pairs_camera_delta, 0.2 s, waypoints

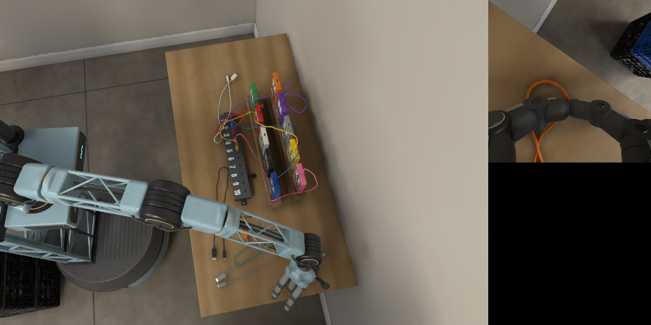R 210 445 1322, 4 62 78, -74 54 -40, 0, tips 0 -12 158, 30 105 171, 0 7 161, -30 105 171. Base. Camera 1420, 0 -35 -94

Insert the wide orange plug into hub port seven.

position x=-24 y=+13 z=-1 rotation rx=+2.5 ry=+0.1 rz=+7.4 thumb thumb_x=+0 thumb_y=+3 thumb_z=-2 index index_x=+0 index_y=-6 index_z=+3 middle middle_x=+0 middle_y=-8 middle_z=-5 ring ring_x=+0 ring_y=-6 ring_z=+3 | base forward=+0 left=+0 turn_left=+0.0
